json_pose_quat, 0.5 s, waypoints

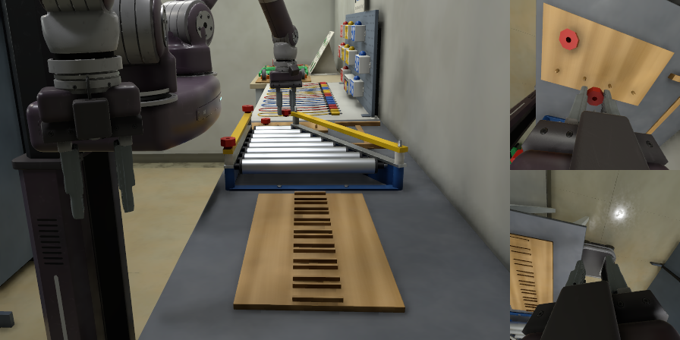R 101 -443 148, 0 0 -100, -92 -40 0, 40. L 266 604 65, 0 1 -100, 99 13 0, 29. Base. Camera 315 -929 325, -9 95 -28, 100 9 -3
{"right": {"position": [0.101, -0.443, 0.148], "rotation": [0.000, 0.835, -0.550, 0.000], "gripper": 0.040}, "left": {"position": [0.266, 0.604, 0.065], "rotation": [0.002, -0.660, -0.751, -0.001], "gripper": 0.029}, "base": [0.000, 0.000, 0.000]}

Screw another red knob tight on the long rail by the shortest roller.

{"right": {"rotation": [-0.001, 0.835, -0.550, 0.000]}, "left": {"position": [0.281, 0.533, 0.105], "rotation": [0.000, -0.382, -0.924, 0.000], "gripper": 0.000}}
